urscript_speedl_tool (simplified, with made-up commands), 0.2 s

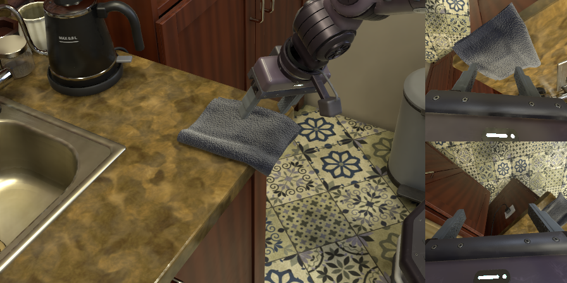R 120 442 1087, 0 100 0, 24 0 -97, 110. L 57 623 768, -36 88 30, -89 -22 -40, 64. Camera 1490, -3 67 74, 100 5 0

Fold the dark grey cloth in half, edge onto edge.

right: speedl(in_tool([-0.001, -0.001, 0.001, 0.00, 0.00, 0.00]), a=5)
right: rq_move(0)
left: speedl(in_tool([0.030, -0.026, -0.043, -0.17, 0.04, 1.22]), a=5)
left: rq_move(106)
